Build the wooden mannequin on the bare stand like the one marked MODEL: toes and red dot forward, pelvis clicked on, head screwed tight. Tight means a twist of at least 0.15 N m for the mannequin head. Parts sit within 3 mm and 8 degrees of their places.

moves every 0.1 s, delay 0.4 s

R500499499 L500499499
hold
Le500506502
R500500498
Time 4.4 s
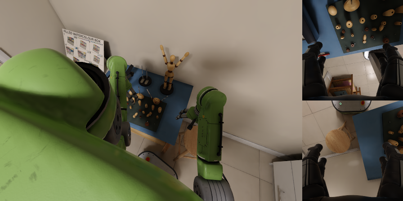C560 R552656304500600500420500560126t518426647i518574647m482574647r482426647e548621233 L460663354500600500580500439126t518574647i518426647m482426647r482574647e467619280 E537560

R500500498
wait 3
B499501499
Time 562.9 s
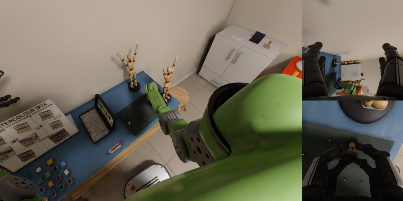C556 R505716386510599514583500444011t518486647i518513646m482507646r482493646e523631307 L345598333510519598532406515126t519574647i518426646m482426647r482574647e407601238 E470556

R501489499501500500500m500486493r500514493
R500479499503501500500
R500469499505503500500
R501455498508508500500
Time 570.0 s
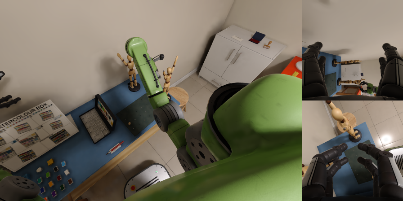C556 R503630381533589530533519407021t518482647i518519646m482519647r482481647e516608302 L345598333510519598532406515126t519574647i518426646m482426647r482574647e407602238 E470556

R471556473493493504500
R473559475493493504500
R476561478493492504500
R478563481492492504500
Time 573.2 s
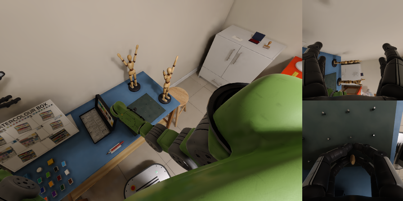C556 R461717347515598512563500423000t518493647i518509647m482513647r482487647e508635291 L345599333510519598532406515126t519574647i518426646m482426647r482574647e407602239 E470556

R512458505503497496500t500502499i500496498m500493498r500507498
R520448509504497495500t500502499
R526441513505497494500m500494497
R530440516505497493500
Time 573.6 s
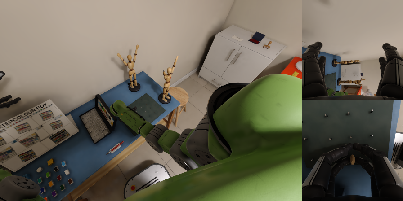C556 R462713347515598512563500423000t518495647i518507646m482511647r482487647e509635290 L345599333510519598532406515126t519574647i518426646m482426647r482574647e407602238 E470556

R531440518504496492500
R532441520504496492500i500497499
R533441521505496493500
R533443522505497493500t500502499m500493498
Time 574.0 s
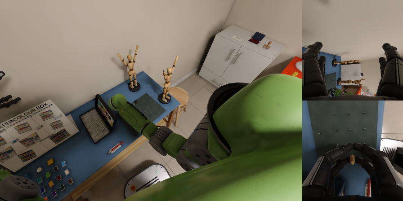C556 R468693351520596519566501425000t518494646i518507646m482511647r482487647e514633287 L345599333510519598532406515126t519574647i518426646m482426647r482574647e407602239 E470556

R534443524506497493500
R535444526506496493500
R535446527506496493500i500497498
R536448529506496494500
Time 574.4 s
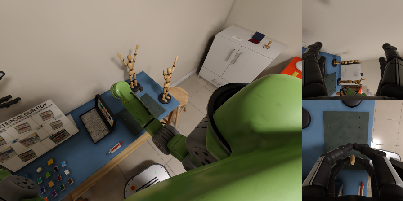C556 R481669359526593527571500429000t518494646i518507646m482512647r482487647e517627287 L345599333510519598532406515126t519574647i518426646m482426647r482574647e407602239 E470556

R537449532505497496500
R538452533504497497500t500503499i500496499
R536456533
R534463532
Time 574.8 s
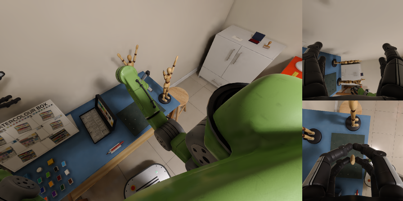C556 R494646369532588536575500433000t518494646i518507646m482512647r482487647e518619290 L345599333510519598532406515126t519574647i518426646m482426647r482574647e407602239 E470556

R526475525
R517487515
R508495506
Rt500502498i500497498
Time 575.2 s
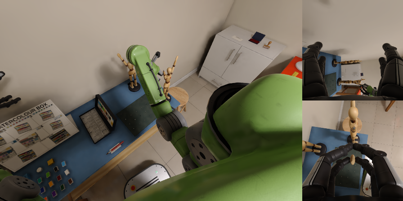C556 R509627383534584542577500437000t518495646i518507646m482512647r482487647e520611297 L345599333510519598532406515126t519574647i518426646m482426647r482574647e407602239 E470556

hold
hold
Rt500502499
hold
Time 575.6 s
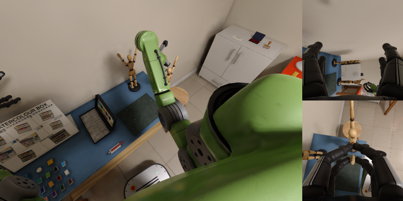C556 R516620390534584542577500436000t518494646i518507646m482512647r482487647e521607303 L345599333510519598532406515126t519574647i518426646m482426647r482574647e407602238 E470556

R501500500
R501500500
Ri500496499
R501500499
hold
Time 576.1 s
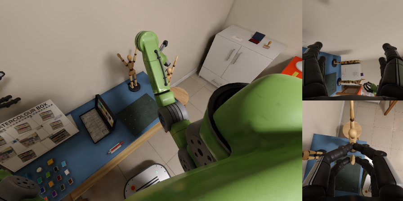C556 R516620391534584542577500437000t518494646i518507646m482512647r482487647e521607303 L345599333510519598532406515126t519574647i518426646m482426647r482574647e407602238 E470556

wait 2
R506499503499500502500
R510498507498500503500
R509500506
R505503503
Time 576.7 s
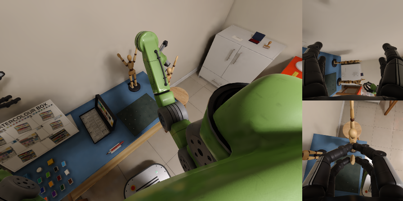C556 R516620391534584542577500437000t518494646i518507646m482512647r482487647e521607304 L345599333510519598532406515126t519574647i518426646m482426647r482574647e407602238 E470556

R503503501
hold
hold
hold
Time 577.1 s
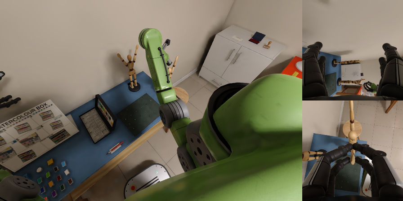C556 R519620393532586540577501436000t518494646i518507646m482512647r482487647e522606306 L345599333510519598532406515126t519574647i518426646m482426647r482574647e407602238 E470556

hold
hold
R501501499
R502503500i500497498
R502505500
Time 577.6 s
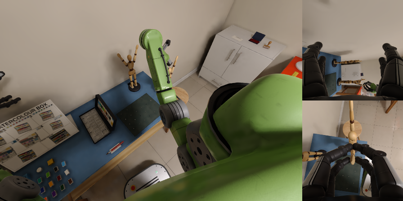C556 R519621393532585541577501437000t518494646i518507646m482512647r482487647e522607306 L345599333510519598532406515126t519574647i518426646m482426647r482574647e407602238 E470556

R502504500
R502502500i500497499
hold
hold
R501500499
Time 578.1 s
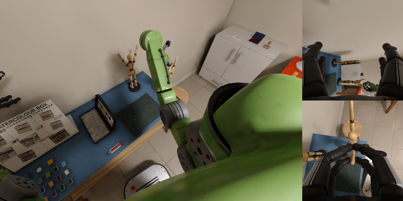C556 R519622393532586541577501437000t518494646i518507645m482512647r482487647e522608306 L345599333510519598532406515126t519574647i518426646m482426647r482574647e407602238 E470556

hold
R502503500
R503506501
hold
R501501500
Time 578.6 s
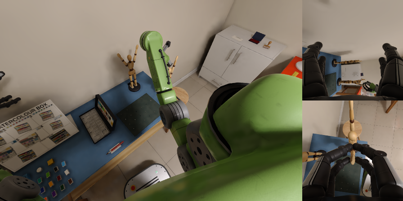C556 R519623394532585541577501437000t518494646i518507646m482512647r482487647e522608306 L345599333510519598532406515126t519574647i518426646m482426647r482574647e407602238 E470556

hold
hold
hold
hold
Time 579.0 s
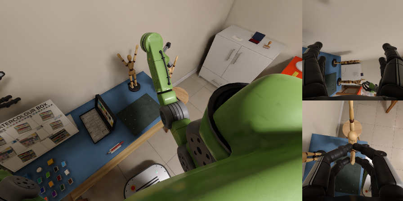C556 R520625394532586541577501437000t518494646i518507646m482512647r482487647e522609306 L345599333510519598532406515126t519574647i518426646m482426647r482574647e407602238 E470556

hold
R501499499
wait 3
Rt500501500i500498499m500494498r500506498
Rt500496500i500503500m500499498r500501498
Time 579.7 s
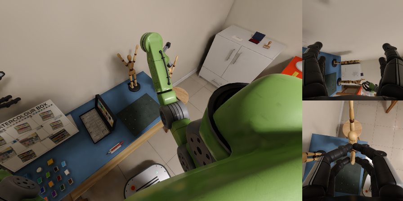C556 R520624394532585541577501437000t518494646i518507646m482512647r482487647e522609306 L345599333510519598532406515126t519574647i518426646m482426647r482574647e407602238 E470556

Rt500491501i500508501m500504499r500497499
Rt500489501i500510501m500506500r500495500
Rm500506500r500495500
Rt500496500m500504500
Rm500501500r500499500
hold
R500494497t500505500i500495500m500495500r500505500
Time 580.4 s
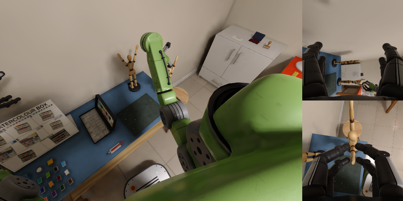C556 R520624394532585541577501437014t518485647i518515646m482516647r482484647e522609306 L345599333510519598532406515126t519574647i518426646m482426647r482574647e407602238 E470556

R498486494
R501481498495501504500t500505500i500495500m500495500r500505500
R509481507485502511500t500505500i500495500m500495500r500505500
R516489517478503518500t500505500i500495500m500495500r500505500
R521505523474504521500t500505500i500495500m500495500r500505500
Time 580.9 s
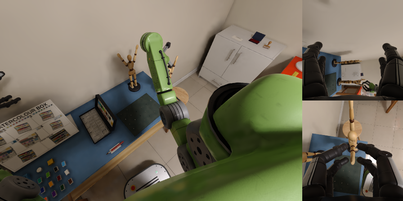C556 R520624394532585541577501436018t518483647i518517647m482517647r482483647e522609306 L345599333510519598532406515126t519574647i518426646m482426647r482574647e407602238 E470556

R520519522476504521500t500505500i500494500m500495500r500505500
R515525518481504519500t500504500i500495500m500495500r500505500
R509525510489503514500t500503499i500496498m500496498r500504498
R504520504496501507500t500507497i500490495m500491496r500509496
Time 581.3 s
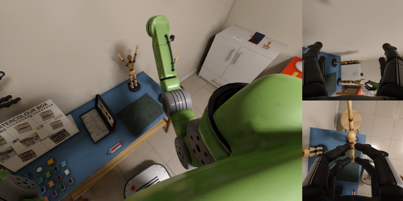C556 R522618396521595524576500434005t518490647i518511647m482511647r482489647e525595316 L345599333510519598532406515126t519574647i518426646m482426647r482574647e407602239 E470556

R500513499t500505498i500493497m500494497r500506497
R499505498
hold
hold
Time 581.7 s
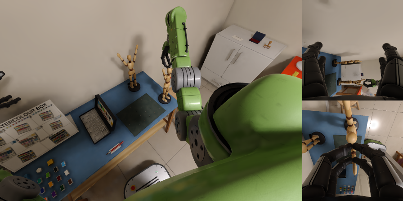C556 R526627402497600495572499431000t518494647i518507647m482507647r482493647e533586331 L345599333510519598532406515126t519574647i518426646m482426647r482574647e407602237 E470556

Rt500504498m500495498
Ri500494497r500505498
R501500498t500503498
R501502498
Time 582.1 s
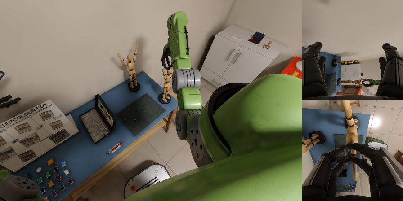C556 R527630403495600495572500431000t518494647i518507647m482506646r482494646e534589332 L345598333510519598532406515126t519574647i518426646m482426647r482574647e407602238 E470556

R501505499i500495498
R501505500e500499502 Le499501501
R500503500m500496498
R500502499r500504498
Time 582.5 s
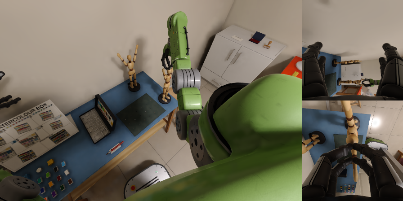C556 R527631403495600495572500431000t518494647i518506647m482506646r482494646e533589332 L345598333510519598532406515126t519574647i518426646m482426647r482574647e407602238 E470556

R501503498
R501502498499500500500t500503498
R501503498i500496498
R500503499
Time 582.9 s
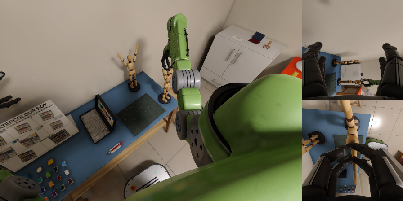C556 R527633404495600495572500431000t518494646i518506647m482506646r482494646e534590332 L345599333510519598532406515126t519574647i518426646m482426647r482574647e407603238 E470556

hold
R500501499t500505498i500494498m500494497r500506497
R500499498t500508497i500489496m500489495r500511495
R500495498500500501500t500510496i500487495m500487494r500513494
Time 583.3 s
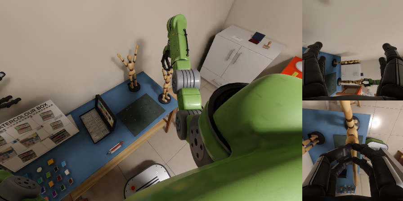C556 R527633404495600495572500431000t518493646i518505646m482506646r482494646e534590333 L345599333510519598532406515126t519574647i518426646m482426647r482574647e407603238 E470556

R501493499i500487494
R501493499i500487494
hold
hold
Rt500503499i500496499m500496499r500504499
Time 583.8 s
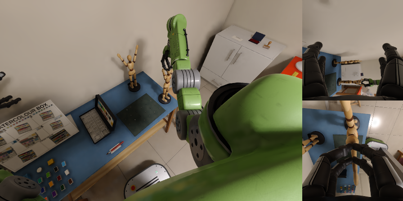C556 R527633404495600495572500431000t518494646i518506646m482506646r482494646e533589332 L345599333510519598532406515126t519574647i518426646m482426647r482574647e407603238 E470556

R501498498500501500500t500502499i500497499m500497499r500503499
R504489496500503500500t500491501i500508501m500508501r500492501
R511479492500505499500t500472502i500528502m500528502r500472502
R526477483501511499500t500461501i500541501m500541501r500459501
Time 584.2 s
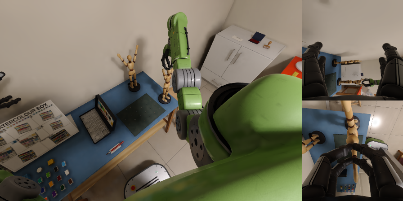C556 R527631404495600495572500431000t518495646i518506646m482506646r482494646e534588332 L345599333510519598532406515126t519574647i518426646m482426647r482574647e407603238 E470556

R542482472501516498500t500466499i500536500m500536500r500464500
R554492466501519498500i500522498m500522498r500478498e520499469 Le499501501
R558502466501520497500i500509498r500491498
R555511470500520497500m500503499
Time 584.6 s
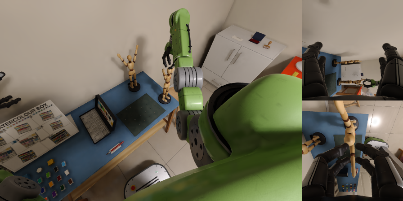C556 R530626402495600495568500427027t518478648i518520648m482520648r482480648e535586331 L345599333510519598532406515126t519574647i518426646m482426647r482574647e407603238 E470556

R549516475500518497500
R537515482500513498500t500501500
R525511488500509499500i500499500m500499500r500501500
R512505494
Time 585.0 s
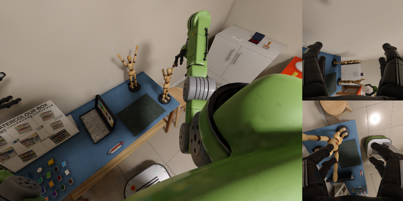C556 R551624390497600500546501411081t518451647i518548647m482549647r482452647e542586319 L345599333510519598532406515126t519574647i518426646m482426647r482574647e406604239 E470556

hold
R501499498499500499500
hold
R500499499
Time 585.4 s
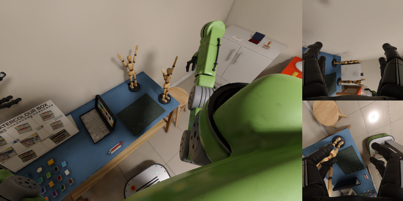C556 R564630383499600500530501405081t518452647i518549647m482549647r482451646e547592312 L345599333510519598532406515126t519574647i518426646m482426647r482574647e406604238 E470556

hold
hold
R499505498501505498500t500505500i500495500m500494500r500506500
R498510498501510495500t500510500i500489500m500489500r500512500
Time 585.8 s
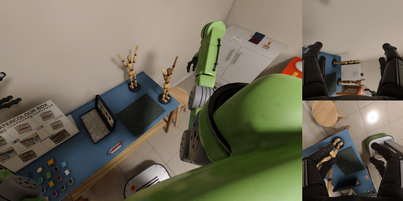C556 R565630383500600499530500405080t518452647i518548647m482548647r482452646e548592313 L345599333510519598532406515126t519574647i518426646m482426647r482574647e406604238 E470556

R496515497501514493500t500511500i500488500m500488500r500512500e491513496 Le499501501
R494517497501517491500t500510500i500490500m500495500r500505500e489513494
R492521496502521490500t500504500i500495500m500495500r500505500e487517494 Le500497501
R491522497503523488500e486519493
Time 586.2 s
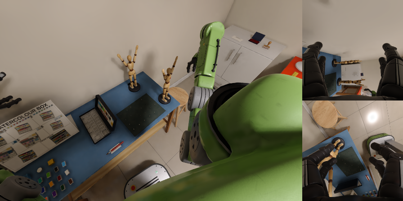C556 R565631383502600500525500403076t518454647i518546647m482546647r482454646e547593312 L345599333510519598532406515126t519574647i518426646m482426647r482574647e406604238 E470556

R489523496505524487500t500505499i500492499m500490499r500510499
R487525495506525486500t500501500i500499500m500499500r500501500
R486522495508525486500t500505499i500493499m500495499r500505499
R485521494509524487500t500499500i500503500m500502500r500497500
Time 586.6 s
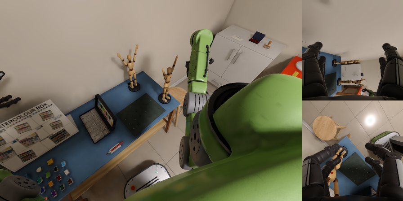C556 R562638382515599500499500400055t518465647i518535647m482537647r482463646e543599310 L345598333510519598532406515126t519574647i518426646m482426647r482574647e406603238 E470556

R484519494511522487500
R483518494513521486500r500497501
R483517494515521486500
R482515495516520487500
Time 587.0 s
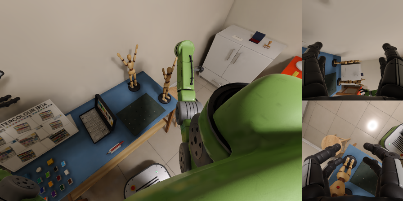C556 R558647381534594501466513407047t518468646i518531646m482532646r482469646e537607307 L345598333510519598532406515126t519574647i518426646m482426647r482574647e407602238 E470556

R482513496518518487500
R482512497520517488500
R482511497522516489500
R482508498524514490500
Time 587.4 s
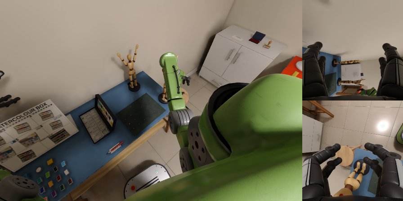C556 R551654379552585505445538426051t518467646i518534646m482533646r482466647e531617302 L345598333510519598532406515126t519574647i518426646m482426647r482574647e407602238 E470556

R481506499526512491500
R480505501528511493500
R480504502529509495500
R480502502530507496500
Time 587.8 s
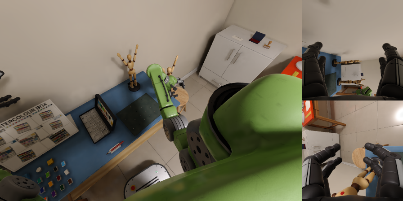C556 R544658378568572513439565455052t518467646i518534646m482533646r482466647e526624298 L345598333510519598532406515126t519574647i518426646m482426647r482574647e407602238 E470556

R481501503531506498500
R481500505531504501500
R480499506532503503500
R480497506534502505500
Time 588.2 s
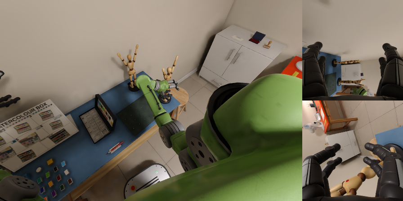C556 R536660379577557529443582494052t518467646i518534646m482533646r482466647e523630294 L345598333510519598532406515126t519574647i518426646m482426647r482574647e407602239 E470556

R481496507534500508500
R483495508533499511500
R485495509532498514500
R486494509532498515500
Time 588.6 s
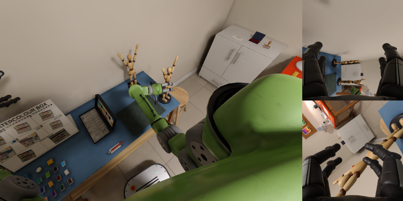C556 R527659382579541546442575533052t518467646i518534646m482533646r482466647e521634290 L345598333510519598532406515126t519574647i518426646m482426647r482574647e407602239 E470556

R488494508529497516500
R491493508526497515500
R494494506521497513500
R496494505515498511500
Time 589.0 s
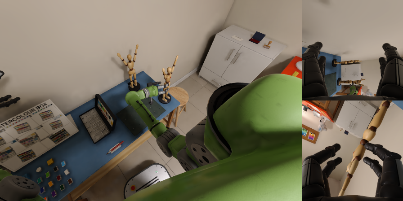C556 R519657386573527563432542561052t518467646i518534646m482533646r482466647e521637287 L345598333510519598532406515126t519574647i518426646m482426647r482574647e407602239 E470556

R499497502508499506500
hold
hold
R501499500500499500500
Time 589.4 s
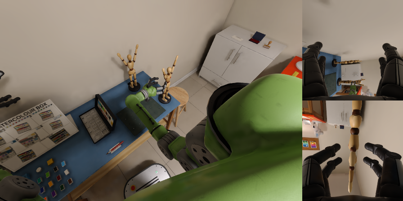C556 R515654390566518573426506566052t518467646i518534646m482533646r482466647e522639284 L345598333510519598532406515126t519574647i518426646m482426647r482574647e407602239 E470556

hold
hold
R510502508
R518505517500501501500t500501500i500498500m500499500r500502500
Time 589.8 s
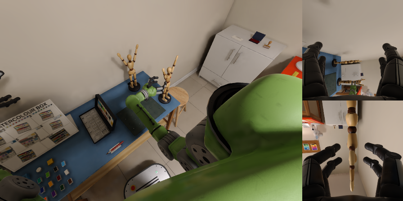C556 R515654390565517574425500566052t518467646i518534646m482533646r482466647e522640284 L345598333510519598532406515126t519574647i518426646m482426647r482574647e407602239 E470556

R521506521t500504500i500494500m500494500r500506499
R520505520t500501501i500499501m500499501r500502500
R520505519t500505500i500492499m500493499r500508499
R518504518t500498500i500502500m500502500r500498500
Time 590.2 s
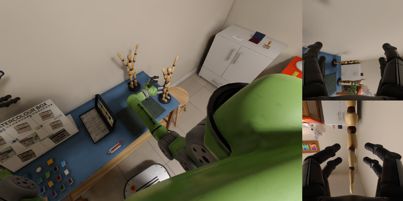C556 R517654393565517574425500566052t518467646i518534646m482533646r482466647e523640284 L345598333510519598532406515126t519574647i518426646m482426647r482574647e407602239 E470556

R516504516
R514503514t500497500
R509501508
hold
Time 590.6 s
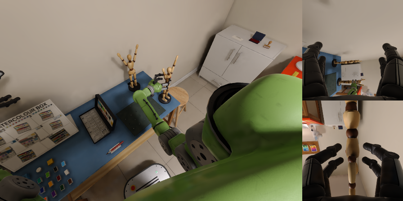C556 R525656401566517573425500567043t518470647i518529646m482529646r482471646e523639288 L345598333510519598532406515126t519574647i518426646m482426647r482574647e407602238 E470556

hold
R501500499
hold
Rt500505500i500495500m500495500r500505500
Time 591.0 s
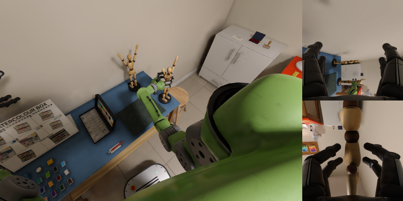C556 R529658406565517574425500566049t518467646i518532646m482532646r482468646e523639292 L345598333510519598532406515126t519574647i518426646m482426647r482574647e407602238 E470556

Rt500511500i500489500m500489500r500511500
Rt500512500i500488500m500489500r500511500
Rt500511500i500488500m500489500r500511500
Rt500501499i500496499m500496499r500504499
Rt500512494i500482492m500478491r500521491
Rt500524488i500466481m500462480r500537481
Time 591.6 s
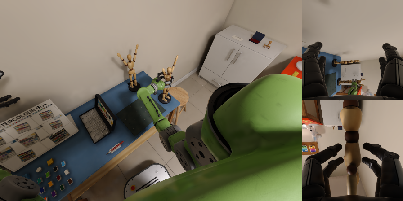C556 R529658406565518574425500566041t518472646i518529647m482528646r482472646e524639292 L345598333510519598532406515126t519574647i518426646m482426647r482574647e407602238 E470556

Rt500528486i500461477m500457475r500542476
Rm500458476
Ri500463479
hold
